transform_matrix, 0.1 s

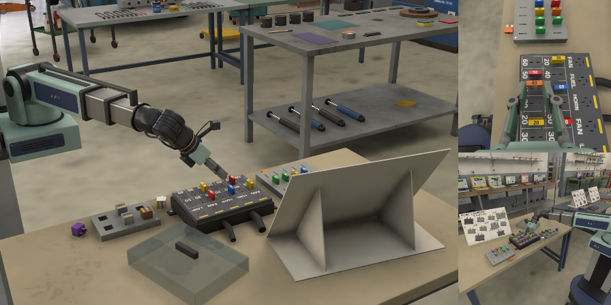R 440 -572 99, 64 -3 -77, -1 -100 2, 28. Base. Camera -210 -1816 812, 44 79 -42, 87 -49 -2
matrix: 0.766 -0.014 0.643 0.440 0.005 -1.000 -0.028 -0.572 0.643 0.025 -0.766 0.099; gripper: 0.028
base: 0.000 0.000 0.000

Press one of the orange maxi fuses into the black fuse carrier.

matrix: 0.746 -0.023 0.666 0.435 -0.017 -1.000 -0.016 -0.574 0.666 0.000 -0.746 0.091; gripper: 0.000
